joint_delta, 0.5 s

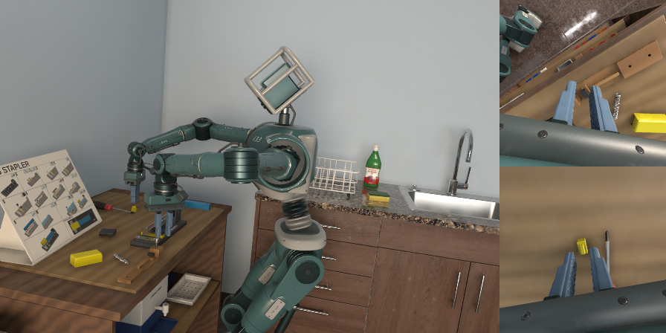R joints 96 26 -118 61 -72 71 38, 591 -221 62, 0 1 -100, 14 99 1, 20. L joints 110 67 -116 118 -87 79 -12, 393 298 117, 0 0 -100, 87 49 0, 20. Torso joints 387. Base. Camera 218 1540 577, -5 -98 -19, -100 4 9

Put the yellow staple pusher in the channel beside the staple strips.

R485496498489496488500500 B500500500
